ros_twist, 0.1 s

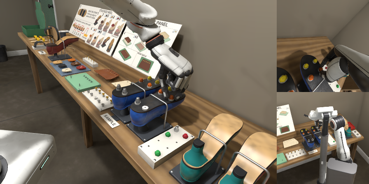R 556 370 133, 0 0 -100, 95 -30 0, 2, tips 13 50 176, 25 83 178, 9 64 89, -15 61 79, -31 60 72. Base. Camera 458 -233 458, -4 88 -48, 100 8 6

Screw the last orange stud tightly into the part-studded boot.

twist: {linear: {x: 0.000, y: -0.003, z: 0.047}, angular: {x: 0.00, y: 0.00, z: 0.00}}
gripper: {position: 0.004}
thumb: {thumb_x: 0.005, thumb_y: -0.016, thumb_z: 0.001}
index: {index_x: 0.000, index_y: 0.000, index_z: 0.000}
middle: {middle_x: 0.000, middle_y: 0.000, middle_z: 0.000}
ring: {ring_x: 0.000, ring_y: 0.000, ring_z: 0.000}
little: {little_x: 0.000, little_y: 0.000, little_z: 0.000}
cmd_vel: {linear: {x: 0.000, y: 0.000}, angular: {z: 0.00}}
